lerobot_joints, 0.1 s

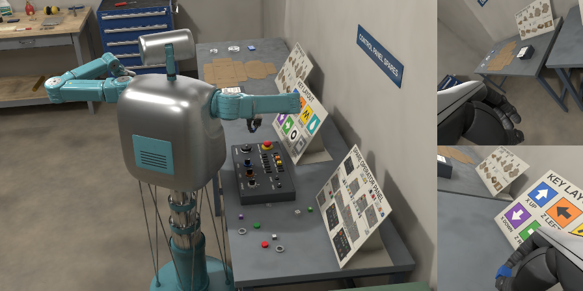R joints 77 38 -104 110 29 -76 117, 485 -156 113, 8 16 -98, 90 -43 1, 4, tips 16 33 124, 16 60 125, 7 44 63. L joints 96 113 -83 139 79 -64 29, 312 420 319, 0 1 -100, -100 -1 0, 8, tips 15 -35 125, 24 -58 125, 6 -59 126. Torso joints 416. Base. Camera -1421 -938 1304, 76 39 -53, 43 -90 -6
{"right_j1.pos": 76.7, "right_j2.pos": 37.9, "right_j3.pos": -104.1, "right_j4.pos": 109.7, "right_j5.pos": 28.8, "right_j6.pos": -75.7, "right_j7.pos": 116.9, "right_grip.pos": 4, "right_thumb_x.pos": 15.5, "right_thumb_y.pos": 33.0, "right_thumb_z.pos": 123.9, "right_index_x.pos": 15.7, "right_index_y.pos": 59.7, "right_index_z.pos": 125.3, "right_middle_x.pos": 6.7, "right_middle_y.pos": 44.2, "right_middle_z.pos": 62.9, "left_j1.pos": 96.2, "left_j2.pos": 113.3, "left_j3.pos": -82.9, "left_j4.pos": 139.1, "left_j5.pos": 79.1, "left_j6.pos": -64.3, "left_j7.pos": 29.3, "left_grip.pos": 9, "left_thumb_x.pos": 14.8, "left_thumb_y.pos": -35.1, "left_thumb_z.pos": 124.6, "left_index_x.pos": 24.1, "left_index_y.pos": -58.4, "left_index_z.pos": 125.2, "left_middle_x.pos": 6.3, "left_middle_y.pos": -58.8, "left_middle_z.pos": 125.7, "t1.pos": 415.8, "forward.pos": 0.0, "left.pos": 0.0, "turn_left.pos": 0.0}

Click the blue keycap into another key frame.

{"right_j1.pos": 73.4, "right_j2.pos": 29.0, "right_j3.pos": -102.5, "right_j4.pos": 103.7, "right_j5.pos": 29.3, "right_j6.pos": -84.2, "right_j7.pos": 125.8, "right_grip.pos": 0, "right_thumb_x.pos": 16.2, "right_thumb_y.pos": 40.2, "right_thumb_z.pos": 122.0, "right_index_x.pos": 16.8, "right_index_y.pos": 52.7, "right_index_z.pos": 123.3, "right_middle_x.pos": 6.6, "right_middle_y.pos": 44.2, "right_middle_z.pos": 62.8, "left_j1.pos": 96.3, "left_j2.pos": 113.4, "left_j3.pos": -82.8, "left_j4.pos": 139.1, "left_j5.pos": 79.2, "left_j6.pos": -64.3, "left_j7.pos": 29.2, "left_grip.pos": 9, "left_thumb_x.pos": 14.8, "left_thumb_y.pos": -34.5, "left_thumb_z.pos": 124.3, "left_index_x.pos": 23.9, "left_index_y.pos": -59.1, "left_index_z.pos": 126.0, "left_middle_x.pos": 6.3, "left_middle_y.pos": -59.0, "left_middle_z.pos": 125.7, "t1.pos": 415.7, "forward.pos": -0.1, "left.pos": 0.0, "turn_left.pos": 0.0}
